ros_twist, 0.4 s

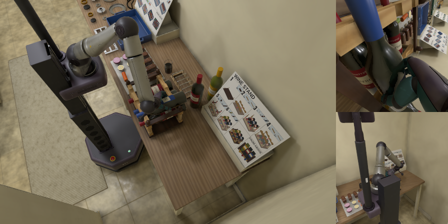R 396 -332 175, 67 -18 -72, -1 97 -25, 61, tips 16 10 124, 22 85 126, 5 88 126, -12 87 122, -28 102 103. Base. Camera 133 -928 1255, 20 44 -87, 90 -44 -2

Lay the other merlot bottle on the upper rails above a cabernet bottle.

twist: {linear: {x: 0.000, y: -0.001, z: -0.007}, angular: {x: 0.00, y: 0.00, z: 0.00}}
gripper: {position: 0.060}
thumb: {thumb_x: 0.007, thumb_y: -0.108, thumb_z: 0.029}
index: {index_x: 0.003, index_y: 0.065, index_z: 0.010}
middle: {middle_x: 0.002, middle_y: 0.036, middle_z: 0.006}
ring: {ring_x: 0.000, ring_y: 0.020, ring_z: 0.001}
little: {little_x: 0.000, little_y: 0.000, little_z: 0.000}
cmd_vel: {linear: {x: 0.000, y: 0.000}, angular: {z: 0.000}}
